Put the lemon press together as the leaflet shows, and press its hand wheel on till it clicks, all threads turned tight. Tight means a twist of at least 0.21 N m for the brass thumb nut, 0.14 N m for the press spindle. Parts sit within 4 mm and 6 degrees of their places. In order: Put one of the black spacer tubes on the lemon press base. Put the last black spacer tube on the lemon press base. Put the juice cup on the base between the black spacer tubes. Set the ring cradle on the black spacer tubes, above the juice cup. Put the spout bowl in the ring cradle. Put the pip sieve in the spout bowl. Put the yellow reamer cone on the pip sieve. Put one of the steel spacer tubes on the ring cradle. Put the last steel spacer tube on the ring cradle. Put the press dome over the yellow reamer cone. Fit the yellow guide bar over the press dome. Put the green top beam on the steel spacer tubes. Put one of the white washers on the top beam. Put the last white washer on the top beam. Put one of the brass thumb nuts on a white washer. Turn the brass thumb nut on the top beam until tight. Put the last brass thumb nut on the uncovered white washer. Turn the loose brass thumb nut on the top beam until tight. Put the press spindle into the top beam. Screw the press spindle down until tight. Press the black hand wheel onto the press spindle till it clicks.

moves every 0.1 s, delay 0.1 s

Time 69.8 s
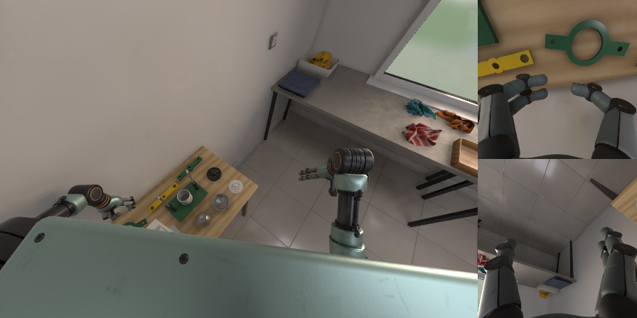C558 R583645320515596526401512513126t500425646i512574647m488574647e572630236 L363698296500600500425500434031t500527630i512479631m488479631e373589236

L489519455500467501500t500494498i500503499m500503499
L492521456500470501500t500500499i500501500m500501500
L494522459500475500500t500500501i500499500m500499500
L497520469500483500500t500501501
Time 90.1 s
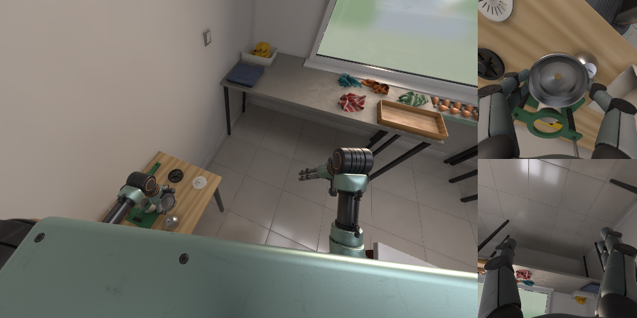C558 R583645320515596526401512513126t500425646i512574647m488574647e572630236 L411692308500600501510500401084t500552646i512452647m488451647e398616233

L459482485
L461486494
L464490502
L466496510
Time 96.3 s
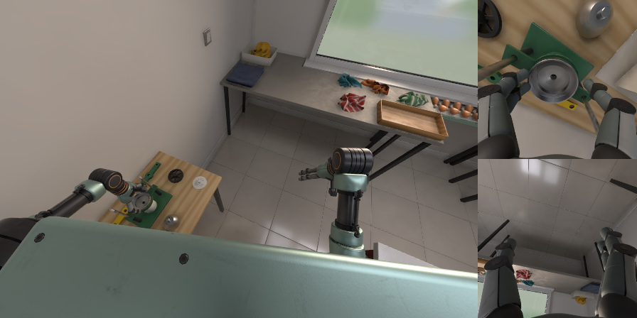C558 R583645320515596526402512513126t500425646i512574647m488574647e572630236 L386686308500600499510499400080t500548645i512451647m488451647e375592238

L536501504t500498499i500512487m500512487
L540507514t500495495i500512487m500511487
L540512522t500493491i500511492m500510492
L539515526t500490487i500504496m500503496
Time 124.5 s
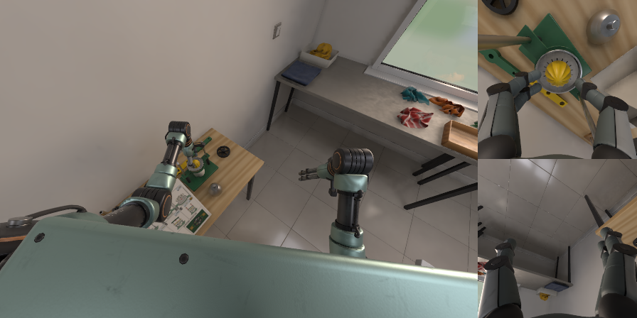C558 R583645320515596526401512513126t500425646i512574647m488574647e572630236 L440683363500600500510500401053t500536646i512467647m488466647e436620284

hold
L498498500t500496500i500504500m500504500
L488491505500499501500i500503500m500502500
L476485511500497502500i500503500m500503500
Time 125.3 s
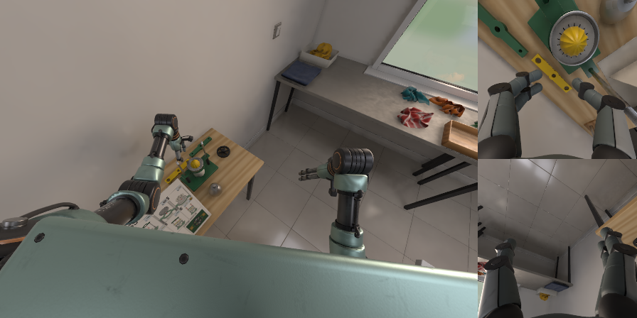C558 R583645320514596526401512513126t500425646i512574647m488574647e572630236 L423676367496600499517500401046t500532646i512469647m488469647e428616288

L459500474499493504500
L461503467499492505500
L463505463499492505500
L464505462498492505500
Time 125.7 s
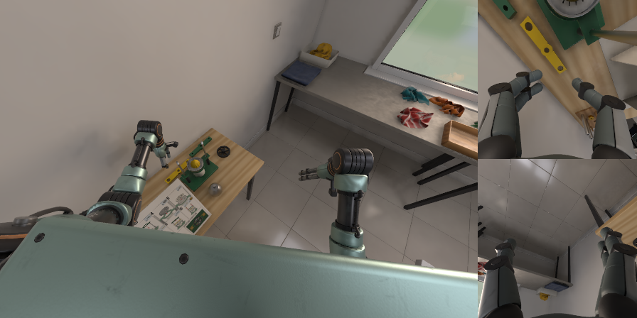C558 R583645320515596526401512513126t500425646i512574647m488574647e572630236 L405678356489599497528500404046t500532646i512469647m488469647e416617279

L465505462498491505500
L466506463498491505500
L465506462497490506500
L465505463497491505500
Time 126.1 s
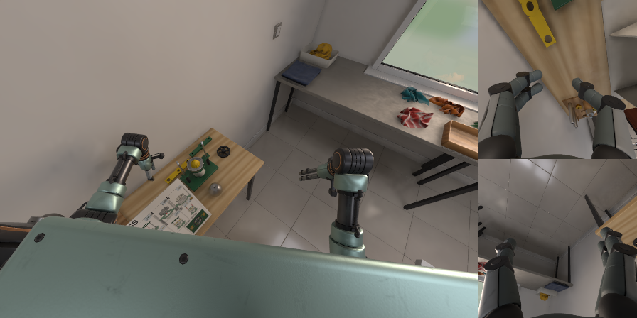C558 R583645320515596526401512513126t500425646i512574647m488574647e572630236 L389680339482598492541500409046t500532646i512469647m488469647e403616266

L464504464497491505500
L463504463497491505500
L463503464497491505500
L461503465497491505500
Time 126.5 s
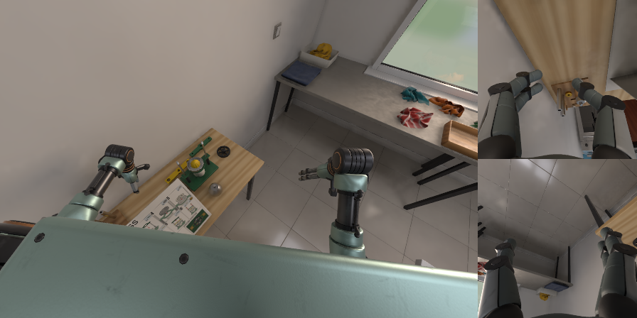C558 R583645320515596526401512513126t500425646i512574647m488574647e572630236 L373683323476596485553500415046t500532646i512469647m488469647e391610256

L461503467497491505500
L460503466497492504500
L461502468497493503500
L460503468497493504500
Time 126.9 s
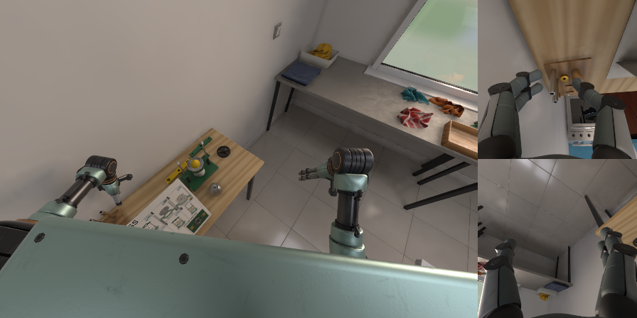C558 R583645320515596526401512513126t500425646i512574647m488574647e572630236 L356685309473593477563500423046t500532646i512469647m488469647e382601249

L460504467498493504500
L461504468498494503500
L467504473498496502500
L476505480499498501500
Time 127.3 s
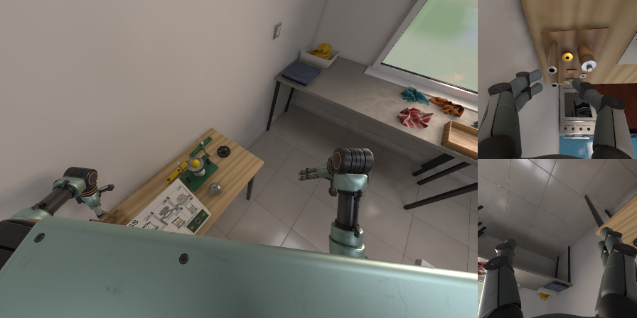C558 R583645320515596526401512513126t500425646i512574647m488574647e572630236 L338687295471591471571500429046t500532646i512469647m488469647e376594246

L487503489499499501500
L497500497
L501499499
hold
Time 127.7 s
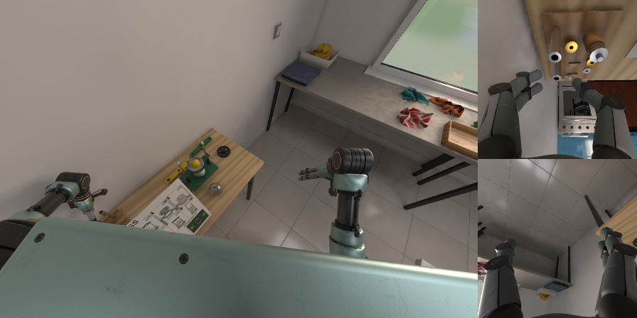C558 R583645320515596526401512513126t500425646i512574647m488574647e572630236 L333688292471591469572500430046t500532646i512469647m488469647e376594246

hold
hold
L499505496t500494500i500505500m500505500
L497511494501499500500
L497513494t500494500i500505500m500505500
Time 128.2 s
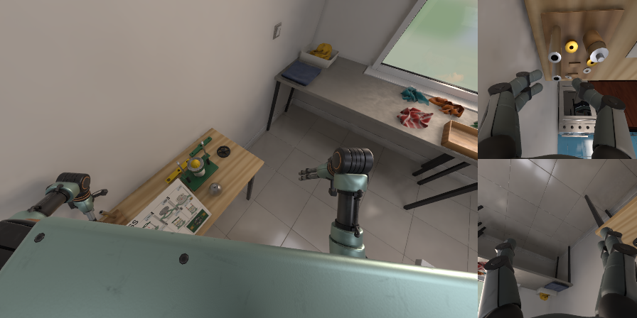C558 R583645320515595526402512513126t500425646i512574647m488574647e572630236 L333689291470591469571500430044t500531646i512470647m488470647e377595246

L497513495t500494500i500505500m500505500
L497513494t500494500i500505500m500505500
L497512495t500494500i500505500m500505500
L497510495t500494500i500505500m500505500
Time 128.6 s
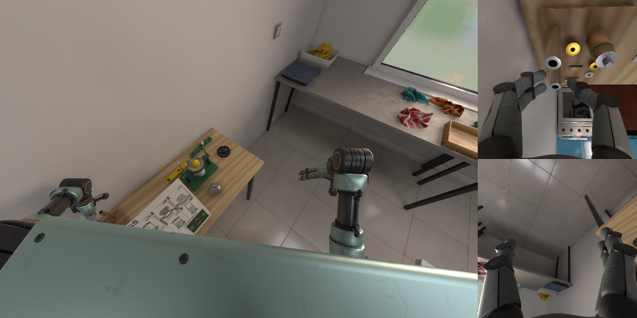C558 R583645320515596526401512513126t500425646i512574647m488574647e572630236 L331696289471591470572500431030t500523646i512476647m488476647e380599248

L497507496t500494500i500505500m500505500
L499503498t500494500i500505500m500505500
Lt500494500i500505500m500505500
Lt500494500i500505500m500505500
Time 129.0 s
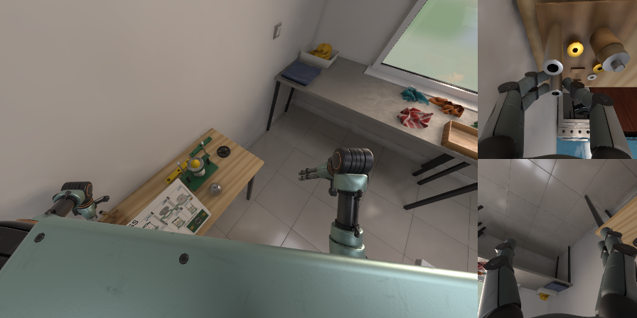C558 R583645320515596526401512513126t500425646i512574647m488574647e572630236 L330700288471591470572500431017t500516646i512482647m488482647e382602250

Lt500499500i500505500m500502500
Lt500495498i500503499m500503499
Lt500489495i500507497m500507497
Lt500484492i500510495m500511495
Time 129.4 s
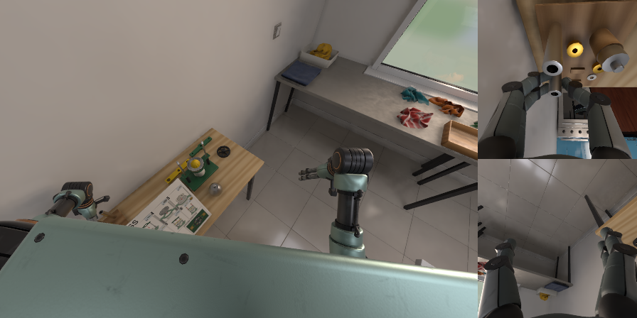C558 R583645320515596526401512513126t500425646i512574647m488574647e572630236 L330700288471591470572500431013t500514646i512485647m488484647e382602249

Lt500488495i500508497m500509497
L501496498t500489495
L501483498m500510496
L502471499i500508497
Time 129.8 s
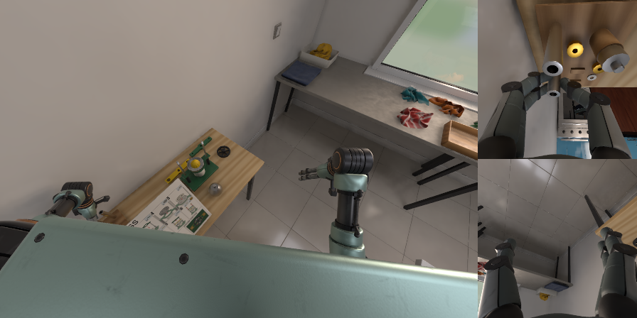C558 R583645320515596526401512513126t500425646i512574647m488574647e572630236 L330699288471591470572500431010t500512645i512485646m488484647e382601249

L512471502t500488495i500509497m500511496
L525476505t500487494i500510496m500512496
L538477508t500486493i500511496m500512495
L545476510500500500500
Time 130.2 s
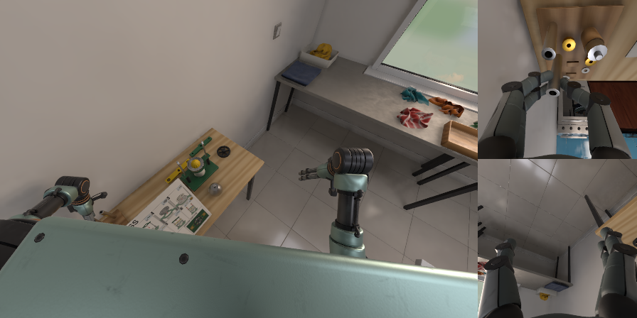C558 R583645320515595526402512513126t500425646i512574647m488574647e573630237 L335689289470591470572501430009t500511645i512486646m488484646e375592244

L547475512500502500500
L547475514500505500500
L546476515500511499500
L546476516500516499500
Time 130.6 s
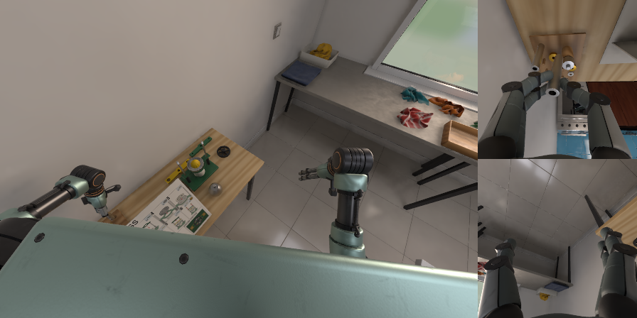C558 R583645320515596526402512513126t500425646i512574647m488574647e572630236 L355678294469591472569501428009t500511645i512486646m488484646e371585242

L544476518501520499500
L544476521501523498500
L541476523501525498500
L540475527501528499500
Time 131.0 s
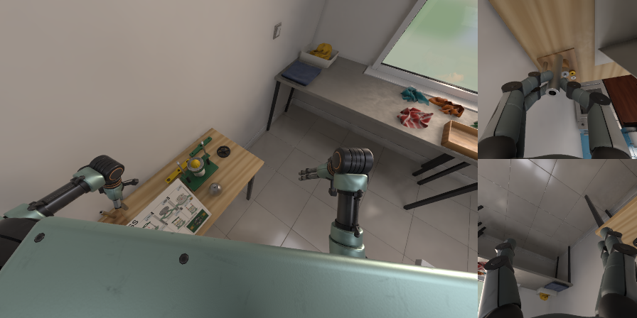C558 R583645320515595526402512513126t500425646i512574647m488574647e572630236 L374669303464592483545501411009t500511645i512486646m488484646e372588242

L538476530501529499500
L535478532501530498500
L533478534500531498500
L531479535500532498500
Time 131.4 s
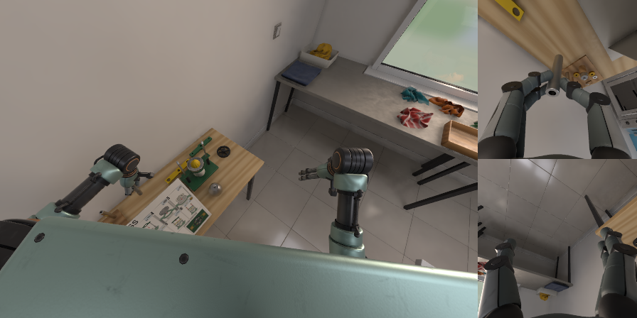C558 R583645320515596526402512513126t500425646i512574647m488574647e572630236 L390659317462593501502502400009t500511645i512486646m488484646e381601244

L531480537500533498500
L531482537500534498500
L533483538500534498500
L533484536500533498500
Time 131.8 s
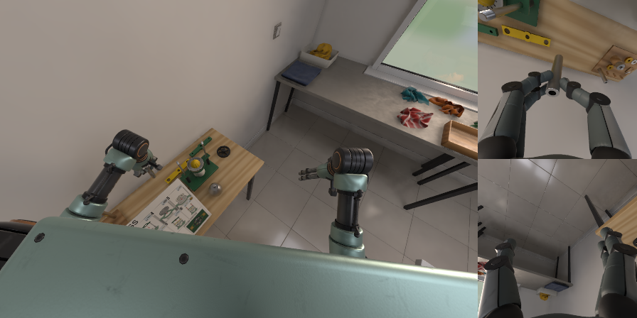C558 R583645320515596526402512513126t500425646i512574647m488574647e572630236 L404650334470594518454502411009t500511645i512486646m488484646e393612252

L535484535499532498500
L536485534499531499500
L538487533499530499500
L539488533499529499500
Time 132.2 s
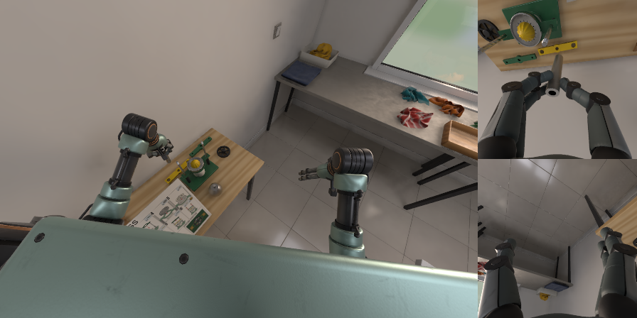C558 R583645320515596526402512513126t500425646i512574647m488574647e572630236 L419644351484595527418503443009t500511645i512486646m488484646e409620264

L540488532499527499500
L541488532499525499500
L540491530500522499500t500487495m500513495
L540493529500519499500
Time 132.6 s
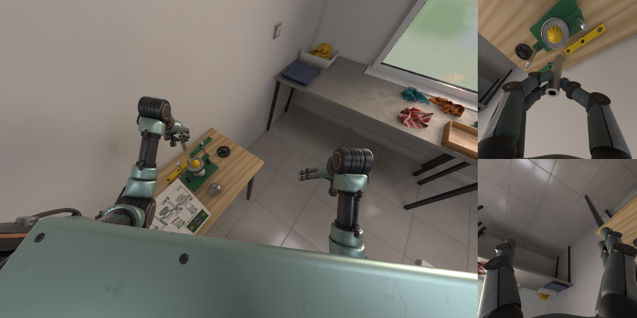C558 R583645320515596526402512513126t500425646i512574647m488574647e572630236 L437640366498596529402503481008t500511645i512486646m488484646e427620279

L534497523500514500500
L524501515500508500500
L513501507
hold
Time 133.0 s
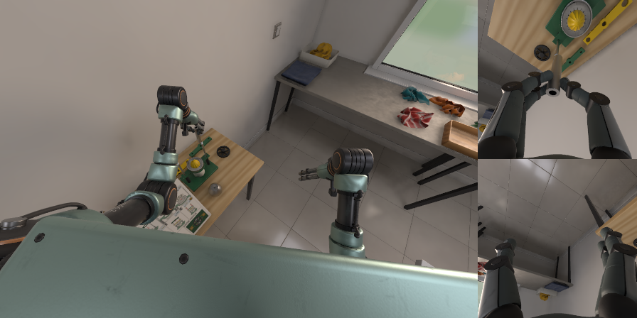C558 R583645320515596526401512513126t500425646i512574647m488574647e571630235 L451639377504596527400504502009t500511645i512486646m488485646e440617289

hold
hold
hold
hold
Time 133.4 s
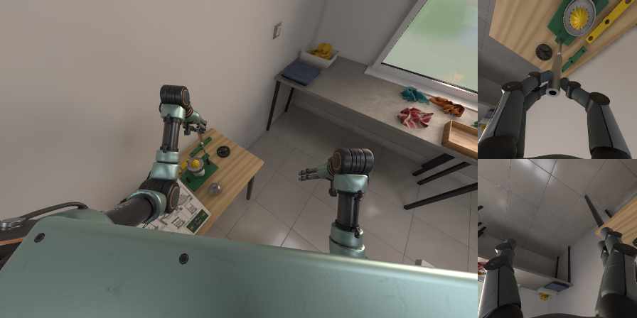C558 R583645320515596526401512513126t500425646i512574647m488574647e572630236 L452639377505596528400504503009t500511645i512486646m488485646e442616289

hold
L498499500500500498500
L495499501499500497500
L495501500
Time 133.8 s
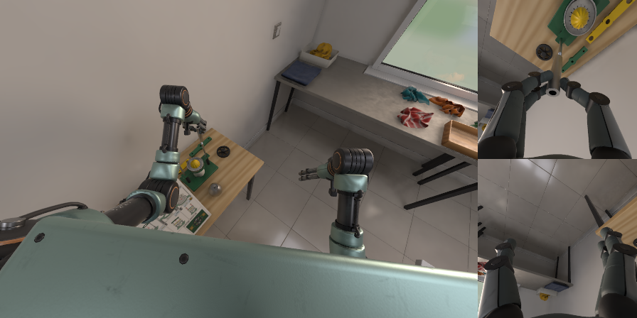C558 R583645320514596526401512513126t500425646i512574647m488574647e571630236 L452639378506596528400505503009t500511645i512486646m488485646e440616289

L498504499500500499500
L500505498
L501504498
L500503499
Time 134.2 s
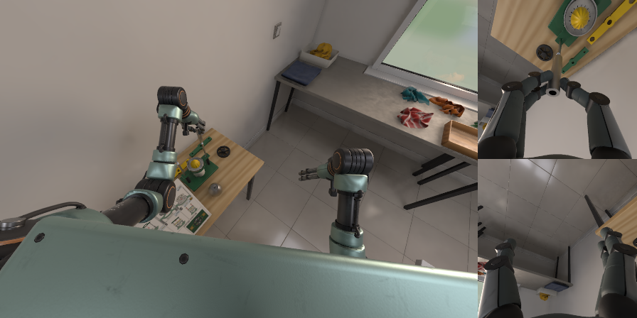C558 R583645320515596526401512513126t500425646i512574647m488574647e572630236 L451641378508596527400507503009t500511645i512486646m488485646e439616289

L500504499
L500504499
L500504498
L500504498
